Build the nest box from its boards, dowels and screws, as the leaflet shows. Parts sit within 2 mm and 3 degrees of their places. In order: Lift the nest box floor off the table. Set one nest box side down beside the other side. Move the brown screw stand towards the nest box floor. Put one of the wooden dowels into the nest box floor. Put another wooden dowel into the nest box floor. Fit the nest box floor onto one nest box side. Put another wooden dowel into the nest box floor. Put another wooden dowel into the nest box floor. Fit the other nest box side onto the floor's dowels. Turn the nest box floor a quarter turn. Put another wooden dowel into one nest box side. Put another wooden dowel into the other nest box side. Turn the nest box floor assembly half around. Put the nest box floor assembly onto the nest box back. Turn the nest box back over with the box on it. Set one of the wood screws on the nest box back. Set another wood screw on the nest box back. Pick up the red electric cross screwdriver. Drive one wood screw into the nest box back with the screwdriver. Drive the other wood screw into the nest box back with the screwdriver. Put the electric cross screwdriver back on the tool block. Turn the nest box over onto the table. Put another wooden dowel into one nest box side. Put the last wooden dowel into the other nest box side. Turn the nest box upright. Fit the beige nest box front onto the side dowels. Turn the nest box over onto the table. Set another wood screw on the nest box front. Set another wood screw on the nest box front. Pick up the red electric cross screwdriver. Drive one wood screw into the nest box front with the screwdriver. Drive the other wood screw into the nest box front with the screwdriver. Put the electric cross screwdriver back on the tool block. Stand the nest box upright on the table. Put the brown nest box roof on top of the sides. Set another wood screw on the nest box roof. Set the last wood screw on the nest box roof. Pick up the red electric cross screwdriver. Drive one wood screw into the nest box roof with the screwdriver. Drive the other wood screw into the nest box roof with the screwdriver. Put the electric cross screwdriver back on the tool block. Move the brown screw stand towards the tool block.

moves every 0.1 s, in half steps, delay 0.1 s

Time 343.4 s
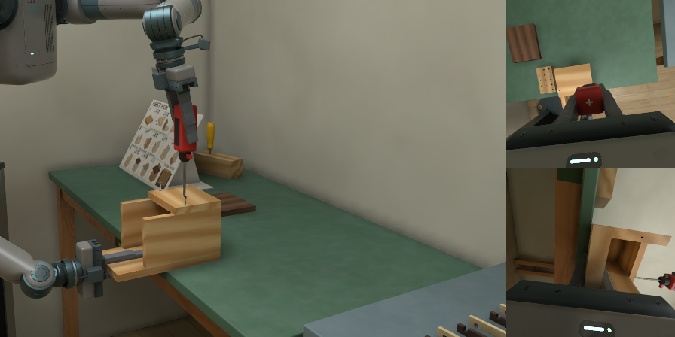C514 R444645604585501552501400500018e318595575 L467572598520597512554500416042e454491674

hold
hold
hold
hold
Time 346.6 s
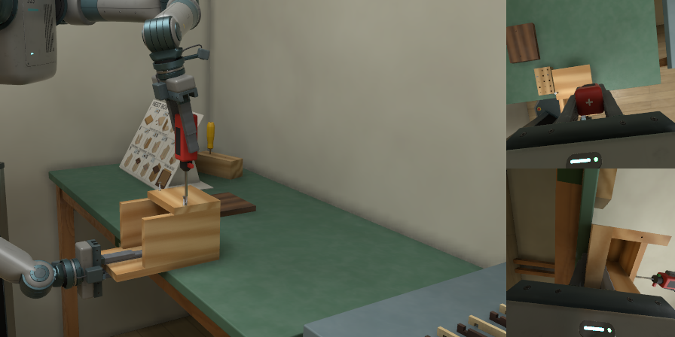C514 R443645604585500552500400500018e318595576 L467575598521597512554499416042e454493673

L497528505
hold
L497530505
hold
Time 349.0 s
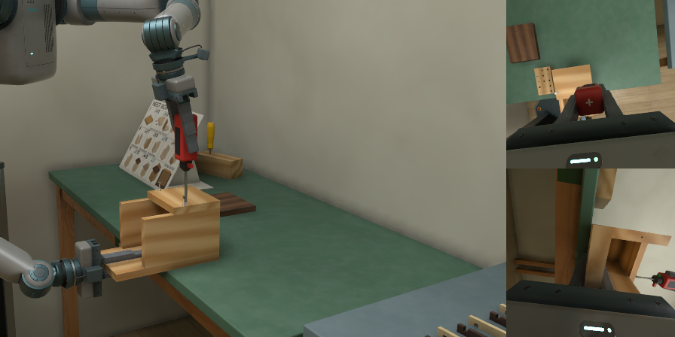C514 R443645604585500552500400500018e318595576 L467575598521597512554499416042e454494673

hold
hold
hold
hold
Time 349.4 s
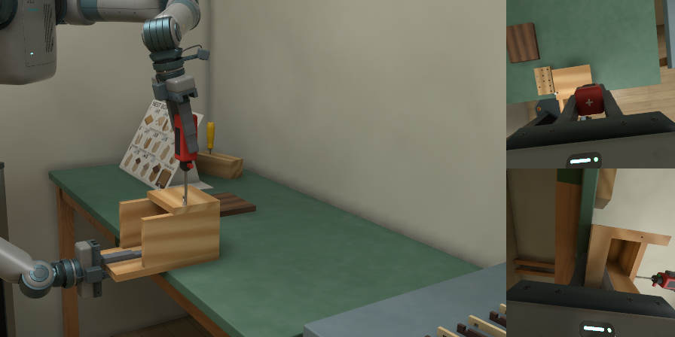C514 R443645604585500552500400500018e318595576 L467575598521597512554499416042e454494673

hold
hold
hold
hold
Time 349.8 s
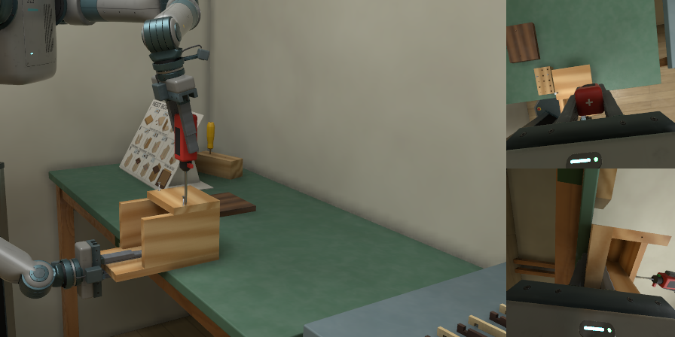C514 R443645604585500552500400500018e318595576 L467575598521597512554499416042e454494673

hold
hold
hold
hold
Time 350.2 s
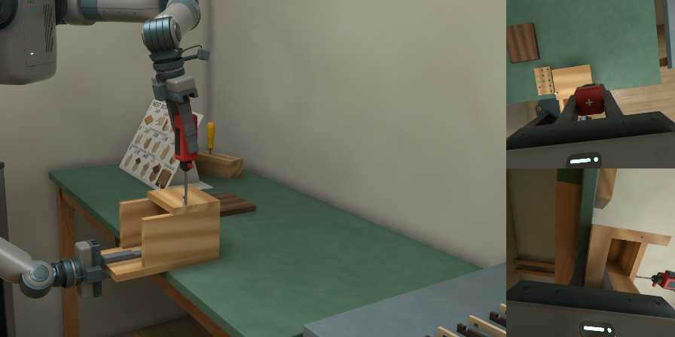C514 R443645604585500552500400500018e318595576 L467575598521597512554499416042e454494673

L497528505
L497526505
hold
hold
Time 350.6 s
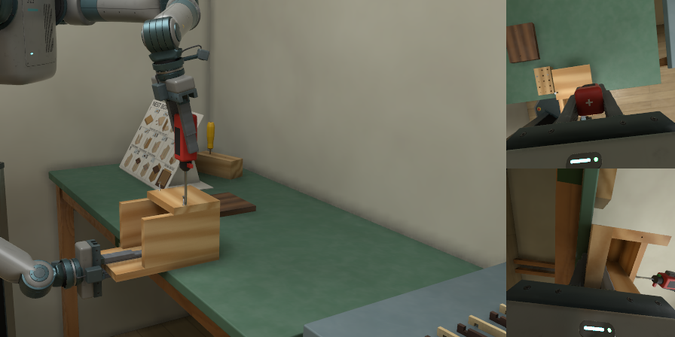C514 R443645604585500552500400500018e318595576 L467575598521597512554499416042e454494673

L497528505
hold
L497528505
L497530505
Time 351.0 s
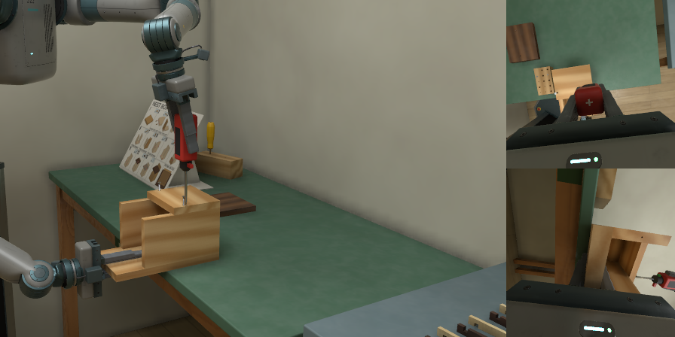C514 R443645604585500552500400500018e318595576 L467575598521597512554499416042e454494673

hold
hold
hold
L499532504
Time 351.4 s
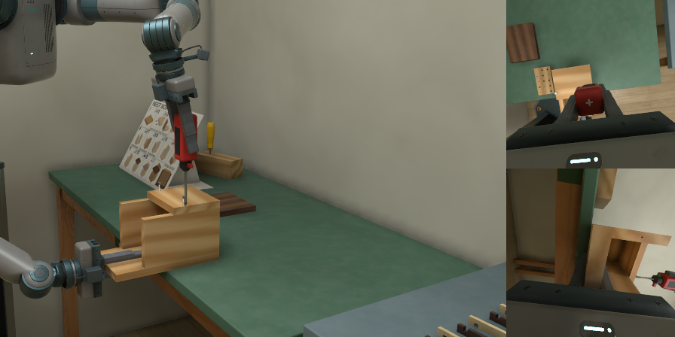C514 R443645604585500552500400500018e318595576 L467575598521597512554499416042e454494673

hold
hold
hold
hold
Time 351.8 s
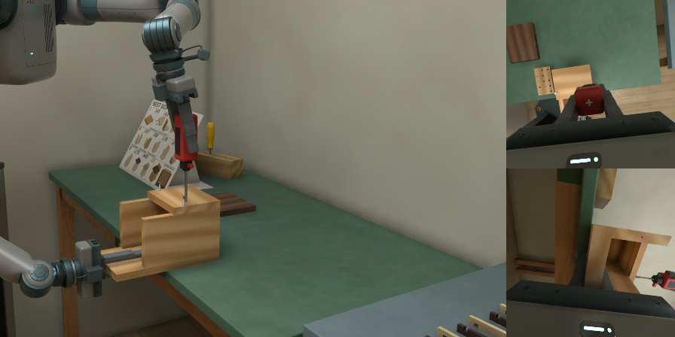C514 R443645604585500552500400500018e318595576 L467575598521597512554499416042e454494673

L497530505
hold
L497518505
L499494504e500490500
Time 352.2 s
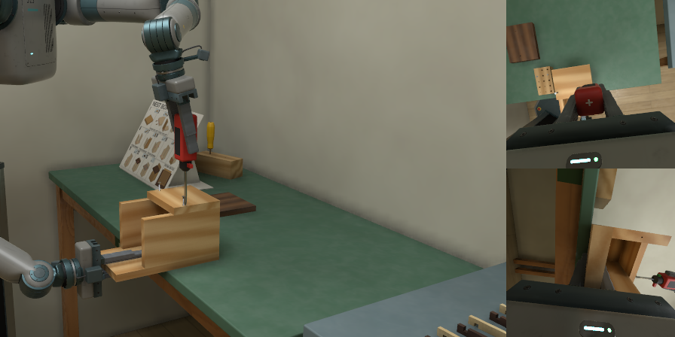C514 R443645604585500552500400500018e318595576 L467575598521597512554499416042e454494673

Re501500504 L499468504e500474502
L497442505e500462500
L493430506e498456502
Re497502507 L491446506e498472500
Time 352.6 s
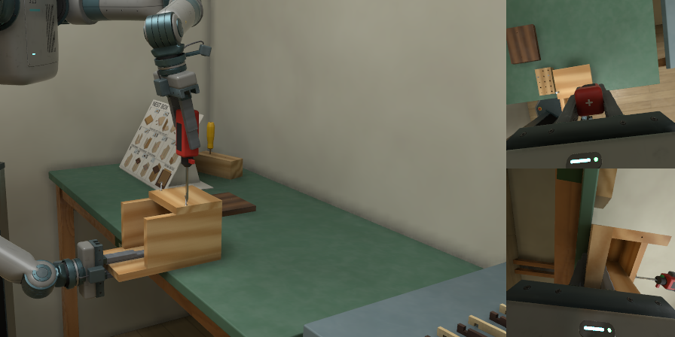C514 R444645604585501553501400500018e318595575 L468569598520597512554499416042e454489674

Le498486498
hold
hold
hold
